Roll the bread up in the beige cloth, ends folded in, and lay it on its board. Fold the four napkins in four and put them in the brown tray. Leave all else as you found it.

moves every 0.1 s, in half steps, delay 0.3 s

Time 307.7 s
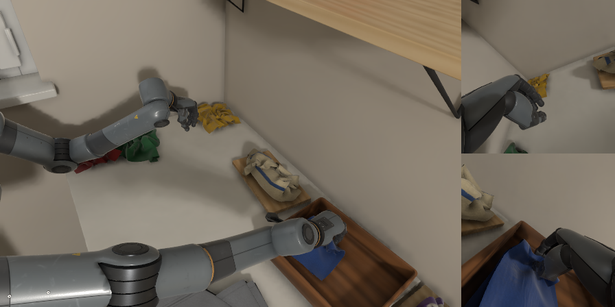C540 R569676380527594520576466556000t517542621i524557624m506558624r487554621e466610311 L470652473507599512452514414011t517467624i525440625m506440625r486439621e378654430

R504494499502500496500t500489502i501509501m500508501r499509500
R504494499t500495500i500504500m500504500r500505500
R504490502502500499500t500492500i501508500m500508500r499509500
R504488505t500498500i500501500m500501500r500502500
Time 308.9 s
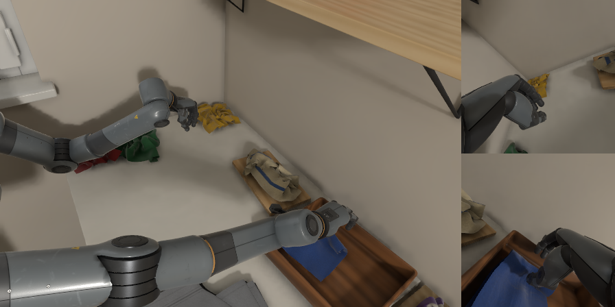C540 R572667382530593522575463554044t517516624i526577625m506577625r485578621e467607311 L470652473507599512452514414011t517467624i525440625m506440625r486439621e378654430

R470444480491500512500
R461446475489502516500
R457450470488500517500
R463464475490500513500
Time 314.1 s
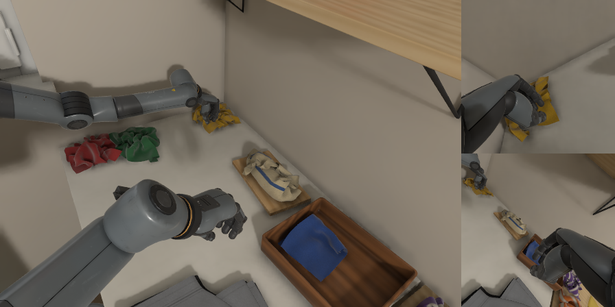C540 R496622343512599512570483569011t517533623i525560625m506560624r486561621e440554239 L485671509502600502432502427011t517467624i525440625m506440625r486439621e394620440

L503532500
L502520499
hold
hold
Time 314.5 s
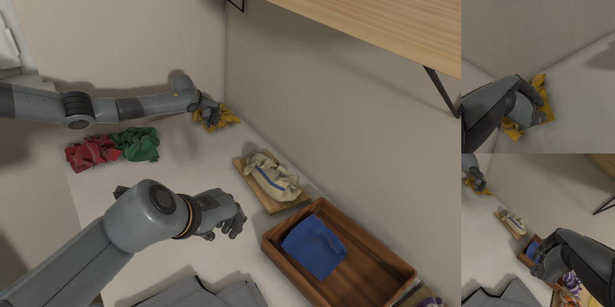C540 R496622343512599512570483569011t517533623i525560625m506560624r486561621e440554239 L486677509501600502432502427011t517467624i525440625m506440625r486439621e396619439

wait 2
L498502501
L498504501
L500504500
hold
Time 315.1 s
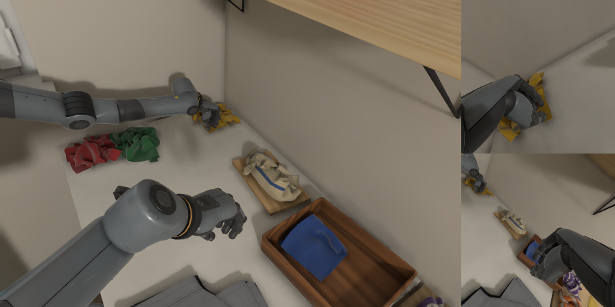C540 R496622343512599512570483569011t517533623i525560625m506560624r486561621e440554239 L486678509502600502432502427011t517467624i525440625m506440625r486439621e397619438

L500502500
L500504500
L500504500
L498504497
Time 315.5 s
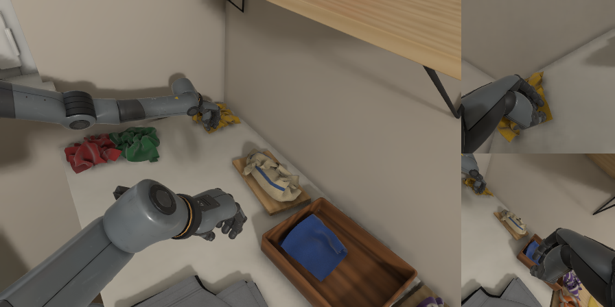C540 R496622343512599512570483569011t517533623i525560625m506560624r486561621e440554239 L486679509502600502432503427011t517467624i525440625m506440625r486439621e397618438

L493504478
L487504457500502500500
L484504447500504500500
L483506445499504498500t500501500
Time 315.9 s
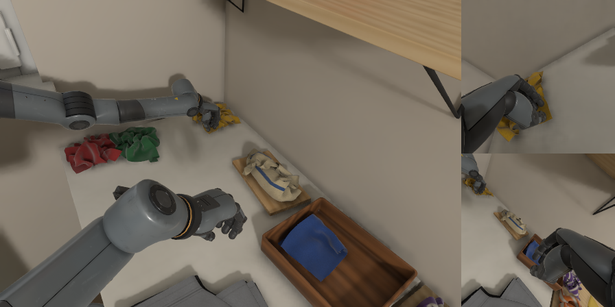C540 R496622342512599512570483569011t517533623i525560625m506560624r486561621e440554239 L486679508502600502432503427010t517467624i525440625m506440625r486439621e397619438

L483506445500504500500
L483506445498504501500
L483506445498504501500t500503501
L483508445498504501500
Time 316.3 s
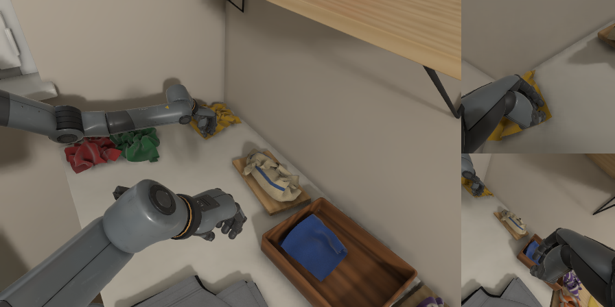C540 R496622342512599512570483569011t517533623i525560625m506560624r486561621e440554239 L483679497503600502430504428009t517465623i525440625m506440625r486439621e387629436

L485508444498506501500
R500500500 L485508444t500504501
L486508445498504501500
L488508444498506501500t500505501
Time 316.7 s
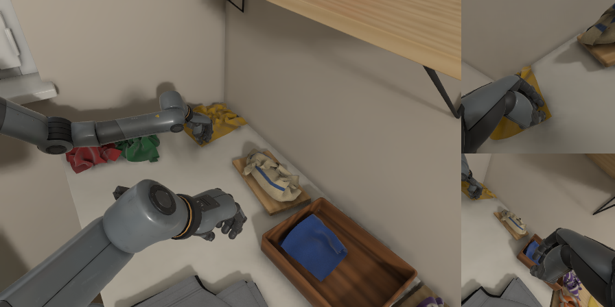C540 R496622342512599512570483569011t517533623i525560625m506560624r486561621e440554239 L479679486503600502428503430008t517465623i525440625m506440625r486439621e380636432

L489508443
L491508442500504500500
L493508442500506500500
L492508443498506501500t500504501
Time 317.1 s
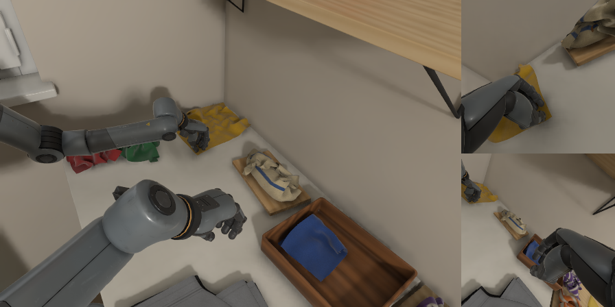C540 R496622342512599512570483569011t517533623i525560625m506560624r486561621e440554239 L477679474503600502426503433009t517466623i525440625m506440625r486439621e374641427

L492508443498506501500
L492508443
L492508443500504503500
L492508440500506503500
